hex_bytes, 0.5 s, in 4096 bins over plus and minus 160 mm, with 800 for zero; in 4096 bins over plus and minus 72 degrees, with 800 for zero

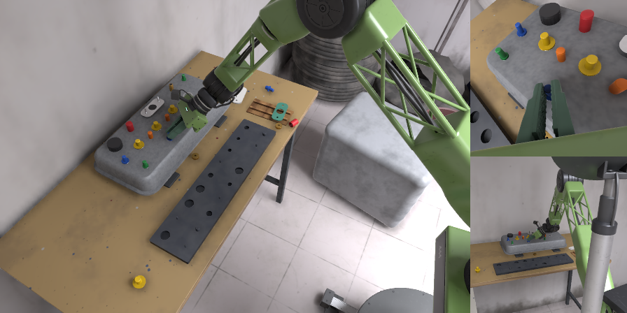R -209 832 761, -72 64 -27, -35 0 94, 10. Camera 933, 0 77 63, 100 0 0

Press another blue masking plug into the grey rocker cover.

7A280485D8037F5804FFF
